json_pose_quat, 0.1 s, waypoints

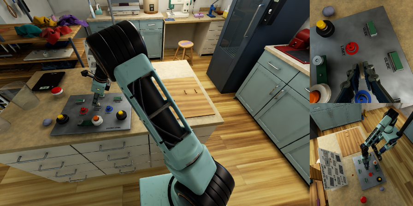R 540 398 70, 3 47 -88, 100 -7 -1, 13. Base. Camera -2 124 612, 66 -10 -74, -15 -99 0
{"arm": {"position": [0.540, 0.398, 0.070], "rotation": [0.166, -0.709, -0.663, -0.174], "gripper": 0.013}, "base": [0.000, 0.000, 0.000]}

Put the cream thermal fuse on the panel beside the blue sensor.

{"arm": {"position": [0.539, 0.399, 0.064], "rotation": [0.167, -0.709, -0.662, -0.176], "gripper": 0.009}}
